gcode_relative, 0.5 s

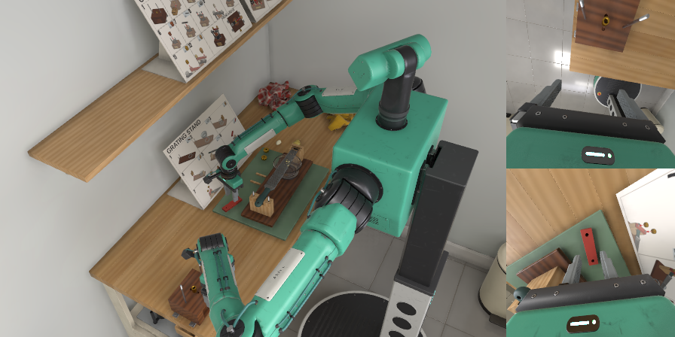R 635 -36 67, 0 -1 -100, 95 -30 0, 37. L 379 406 201, -1 0 -100, 1 -100 0, 110. Base. Camera -179 1010 1483, 40 -60 -69, -86 -51 -6

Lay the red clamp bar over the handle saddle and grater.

T1 G91 G1 X0.7 Y1.1 Z-4.5 A-0.1 B0.2 C0.6 S36.7
